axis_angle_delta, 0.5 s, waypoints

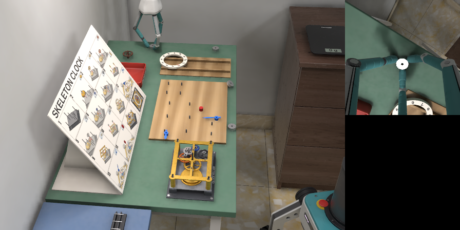R 633 -582 13, 0 0 -100, -97 24 0, 23, tips 0 -18 199, 15 8 199, -15 9 198. Base. Camera 770 931 946, -10 -76 -65, -99 15 -2

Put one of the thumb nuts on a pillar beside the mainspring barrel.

position: 0.0 0.1 0.2; rotation: 0.78 -0.08 0.61 0.2; gripper: 0.3; thumb: 0.0 2.0 -0.7; index: -2.4 -1.3 -1.0; middle: 2.4 -1.4 -0.9
base: 0.0 0.0 0.0
